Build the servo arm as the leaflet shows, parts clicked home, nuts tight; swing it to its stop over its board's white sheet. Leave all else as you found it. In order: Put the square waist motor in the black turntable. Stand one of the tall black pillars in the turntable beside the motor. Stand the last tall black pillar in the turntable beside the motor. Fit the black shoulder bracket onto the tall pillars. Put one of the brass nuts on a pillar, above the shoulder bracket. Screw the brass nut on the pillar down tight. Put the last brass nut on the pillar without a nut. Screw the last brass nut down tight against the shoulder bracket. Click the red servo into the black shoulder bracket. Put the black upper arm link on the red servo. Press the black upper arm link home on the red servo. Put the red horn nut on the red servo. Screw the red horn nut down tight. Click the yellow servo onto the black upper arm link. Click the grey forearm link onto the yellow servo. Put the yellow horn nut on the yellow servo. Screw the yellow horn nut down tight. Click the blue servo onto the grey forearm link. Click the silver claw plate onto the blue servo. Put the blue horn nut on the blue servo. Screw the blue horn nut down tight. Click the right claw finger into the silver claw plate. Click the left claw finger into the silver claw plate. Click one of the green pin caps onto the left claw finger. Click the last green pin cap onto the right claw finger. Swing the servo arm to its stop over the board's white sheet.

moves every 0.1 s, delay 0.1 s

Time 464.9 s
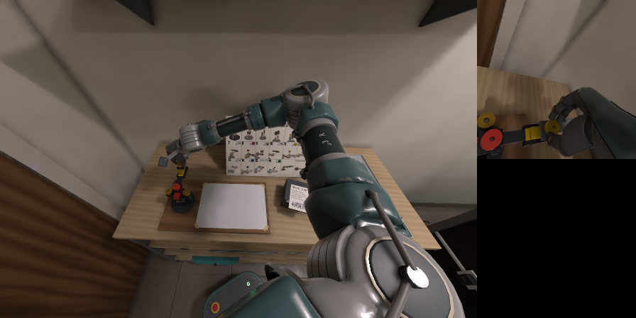C550 R438631355494600505424492565019t515530624i524563625m507564626r490543556l478542551e538558339 E471550

R499501499500541499500
R499501499501544499500e459511497
R499500499501547499500
R499501499500550499500e449507491
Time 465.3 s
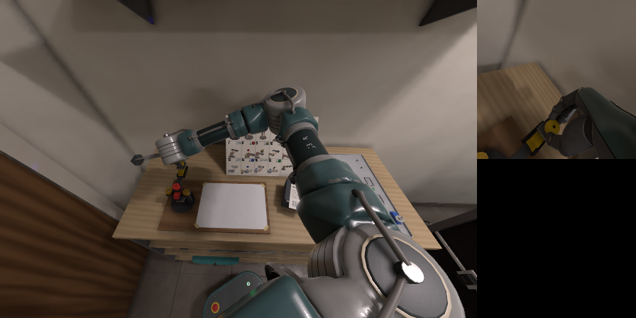C550 R438631355497600508474492596019t514530625i524563625m507564626r490543556l478542551e525562338 E471550

R499500499500551499500
R499500499500551499500t504515495i499494498e452512485
R499500499500551499500
R500500499500551499500e455509480
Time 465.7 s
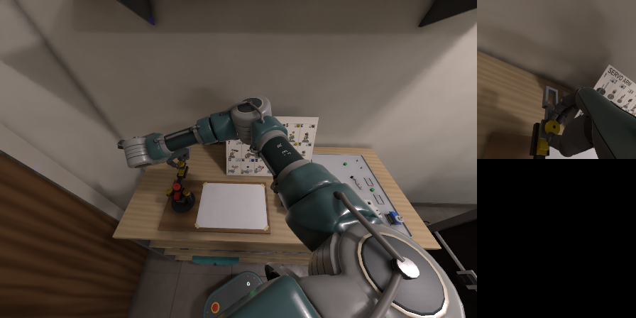C550 R438630355502600507546492588018t514530624i524562625m507564626r490543556l478542551e505566334 E471550

R500500499500551499500e457501478
R500500498500535499500
R500499497499514499500
R500500498499503500500
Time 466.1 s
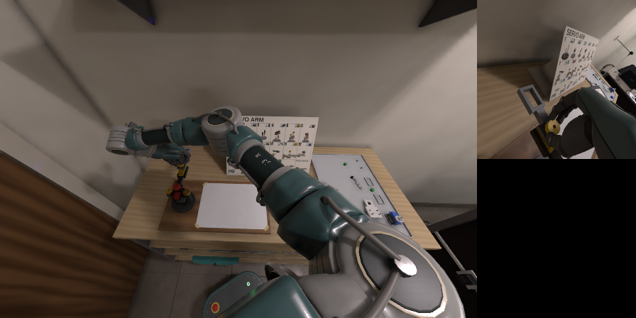C550 R438631355507600504591492541018t514530624i524562625m506564626r490543556l478542551e490568326 E471550

R500500498
Rt503512497i499495498m499492497
R500499498500499500500t501505499i500498499m500497499
R500498498500498500500t499500500i500501500m500501500
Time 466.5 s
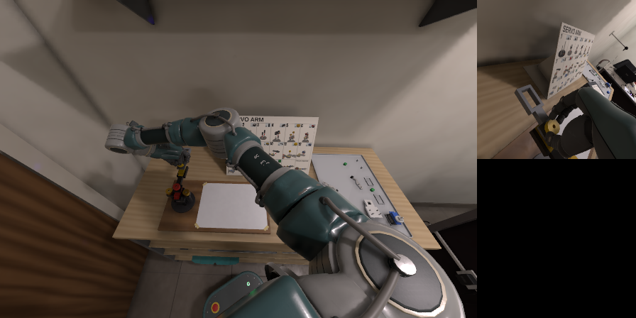C550 R438631354507600503592492539019t515530624i524563625m506564625r490543556l478542551e490568325 E471550

R500498498500492500500t500499500
R500498498500483499500t500498500i500501500m500502500
R500497498500469499500t500498500i500502500m500502500e518487511
R501498498500456500500t499496500i500504500m500504500
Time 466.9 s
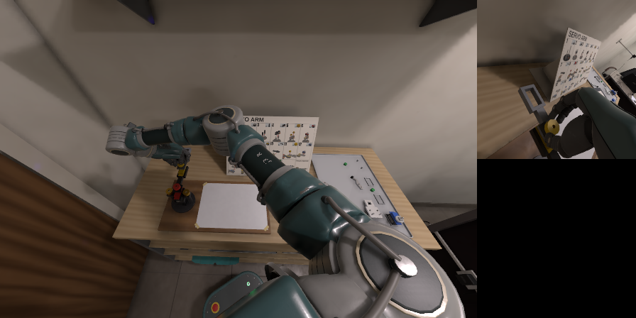C550 R438630354507600504586492551023t516528624i524565625m506566626r490543556l478542551e492567327 E471550

R502499498500450500500t500497500i500503500
R502500498500449500500i500503500r500500503l501498502
R501499499499448500500t500499500r500499504l501498505
R501500498499448500500m500500499r500498507l500499504
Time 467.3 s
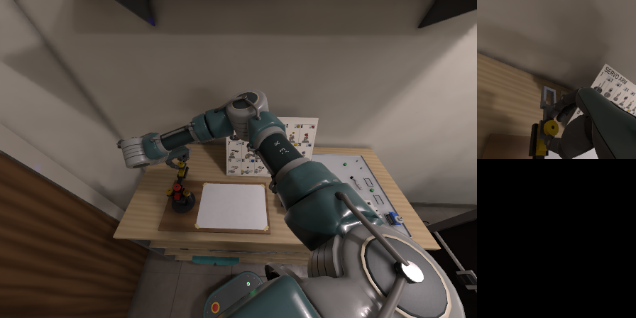C550 R438630355503600508532491594029t515525624i524568625m506570626r490543556l478541551e508561334 E471550

R501499498500448500500r500499504l500499503
R501500499500448500500r500500504l500500502
R501500500499449501500r500500502
R501500500499451501500r500500502l500500502
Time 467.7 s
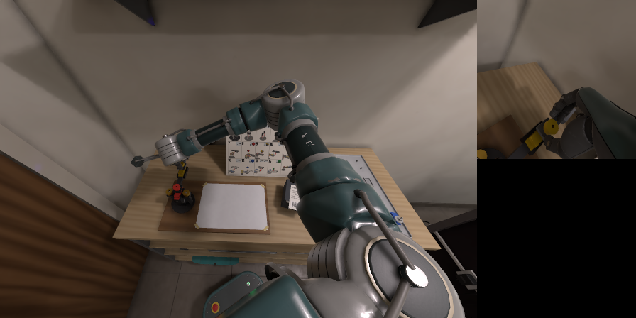C550 R438631355498600508455492589030t515525624i524569625m506570625r490541563l478539556e529557338 E471550

R500499500499458501500r500500502e514472498
R500499500499467501500r500500502l500500502
R499497501500472501500r500499501
R500498501500477501500r500499501l501500501
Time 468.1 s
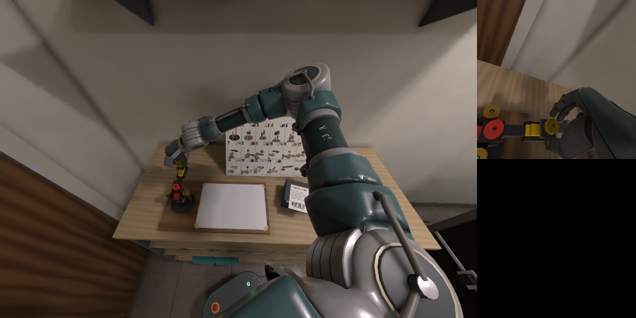C550 R438630354494600504411493544030t515525624i524569625m506570625r490541565l478539558e537548338 E471550

R499498502500482501500e502503500
R498499501500483500500e510528503
R499501499500479500500l500500501e515546503
R500501499500475500500
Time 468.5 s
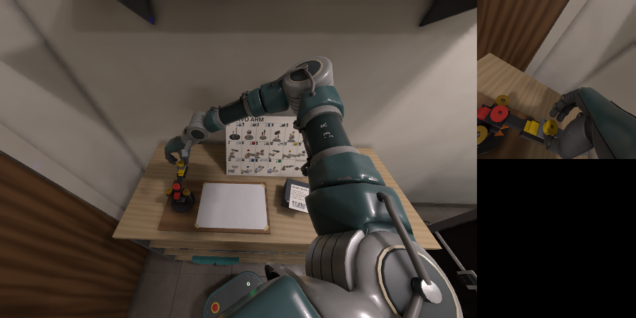C550 R438630355493600502401493515030t515525624i524569625m506570625r490540566l479539559e538549338 E471550

R500501499500470500500
R498500499501463500500
R498501498501456499500
R498500498503451496500
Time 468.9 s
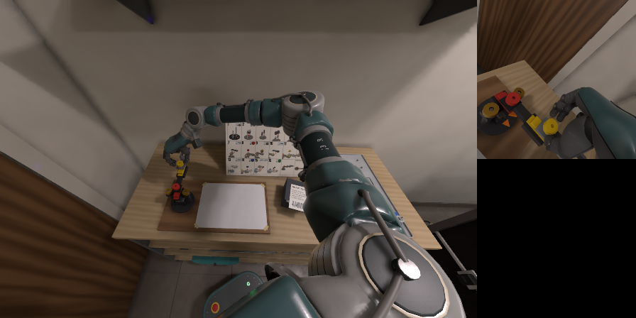C550 R438630355493600498405493470030t515525624i524569625m506570625r490540566l479539560e537565338 E471550

R498499497503458496500
R498499497502478497500
hold
R502499499501499499500
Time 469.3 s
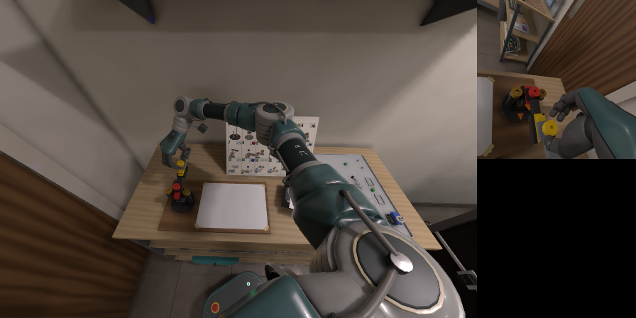C550 R438630354498600498435497424030t515525624i524569625m506570625r490540566l479539560e522570337 E471550

hold
R499500499
Rt500505500i499495500m500496500
Ri499490500m500490500
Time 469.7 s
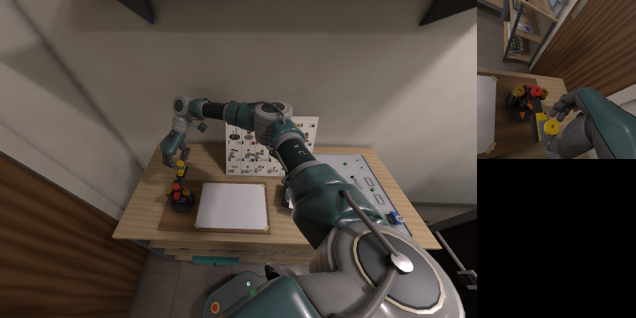C550 R438630355499600499436498423030t515525624i524569625m506570625r490540566l479539560e521570337 E471550

Rt500505500i500495500
Rt500502500i500499500m500496500
Ri500497499
Rt500508498i499494499m500498499r500500498l500500498
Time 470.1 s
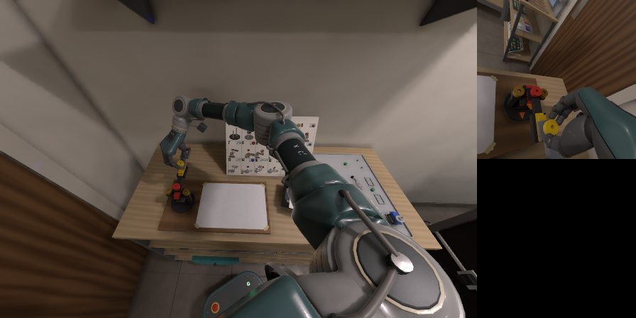C550 R438630355499600499436498423021t515528625i524565626m506563625r490540566l479539560e521570337 E471550

Rt501511497i499492498m500496498r500500497
Ri499493498l501500497
R500500499499507501500t501511497i499492498m500495498r500500497l501501497
R501500499498521503500r500500497e524499503
R503501499497531504500r500500497l500500498
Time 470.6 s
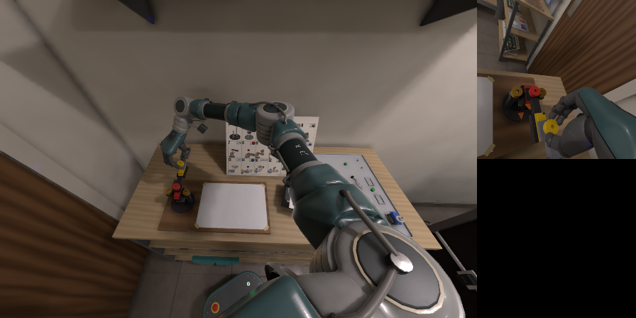C550 R438630355498600498429497429019t515529624i524563626m507562625r490540563l479540556e522570337 E471550

R502501498498532503500t502512497i498492498r500500497l500500498
R501501498499530502500t504513497i498491497m499494498r500500497l500500498
R501501498500528501500i498490497m499493497l500501498e521487501
R500501498501526500500t505513496r500501498l500501498
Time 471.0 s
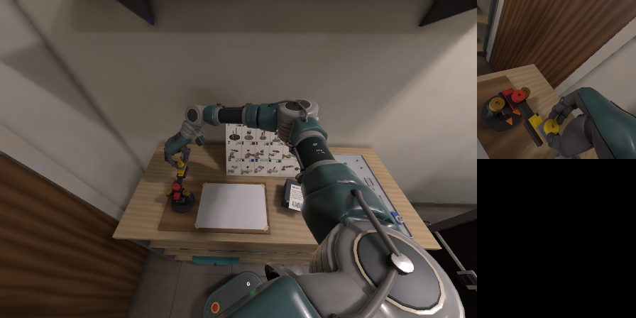C550 R438630355492600498404492473018t513530624i524564626m506562625r491540559l479540553e539566338 E471550

R500501498501524500500l500501498
R501501498500524500500r499501498
R501501498500523500500
R501501497500523500500
